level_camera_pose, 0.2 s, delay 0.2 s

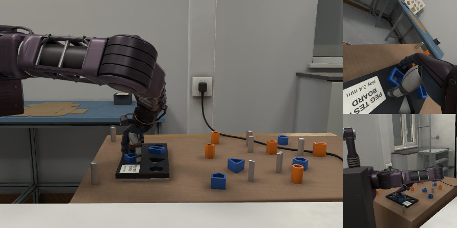R -114 288 856, 0 100 1, -55 0 84, 66, tips 12 0 104, 20 79 106, 5 79 105, -8 33 52, -18 33 47. Base. Camera 321, 0 19 98, 100 -1 0
R472572464500600501445500584066t500500500i500500500m500500500r500500500l500500500 B500500500

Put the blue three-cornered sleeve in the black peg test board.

R474565464501600501448500586067m501500500r500500503l501500502
